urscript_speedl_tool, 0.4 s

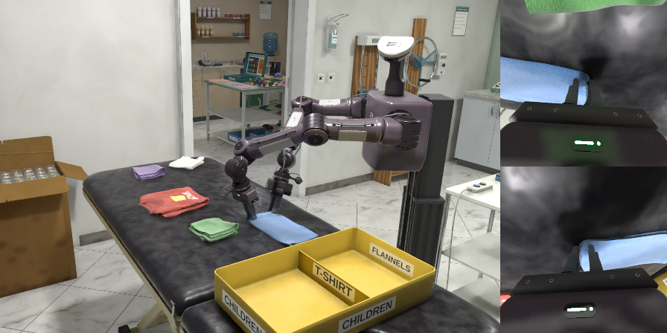R 100 720 1659, -26 91 -31, 58 -11 -81, 17. L 17 720 1601, 29 95 9, -58 10 81, 17. Base. Camera 1576, 0 31 95, 100 -2 0

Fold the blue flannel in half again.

speedl(in_tool([0.001, 0.012, 0.000, 0.00, 0.00, 0.00]), a=5) # right
rq_move(239) # right
speedl(in_tool([-0.001, -0.014, 0.001, -0.01, 0.00, 0.00]), a=5) # left
rq_move(239) # left
set_base([0.000, 0.000, -0.002])
